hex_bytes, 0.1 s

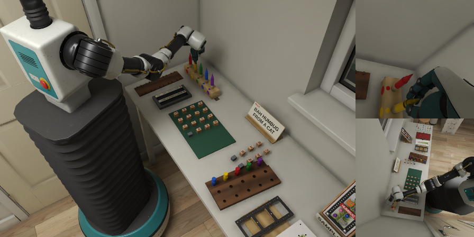R 32 957 1305, 2 100 5, 0 -5 100, 5, tips 15 35 124, 24 56 126, 6 55 126, -11 43 56, -22 42 51. Base. Camera 1850, -5 74 67, 100 7 0

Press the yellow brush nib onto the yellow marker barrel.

80B806816800800800FFF800800800800800800800800800800800800800800800800800800
